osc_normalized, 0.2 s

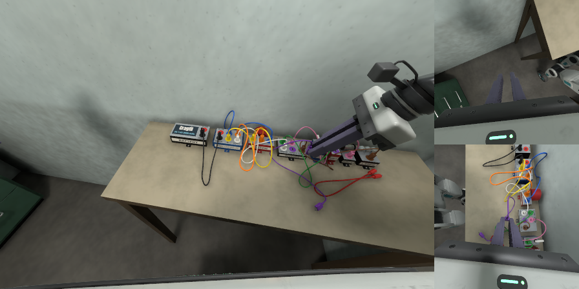R 397 -273 1010, 16 39 -91, 92 -39 -1, 12. L 424 548 1049, 15 -7 -99, -43 -90 0, 21. Base. Head -2 50. Camera 147 -3 1337, 65 -3 -76, -4 -100 0

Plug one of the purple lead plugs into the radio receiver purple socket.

[0.181, 0.017, -0.111, 0.075, -0.019, 0.199, 1.00, 0.000, 0.000, 0.000, 0.000, 0.000, 0.000, 0.67, 0.000, 0.000, 0.000, 0.000, 0.000]
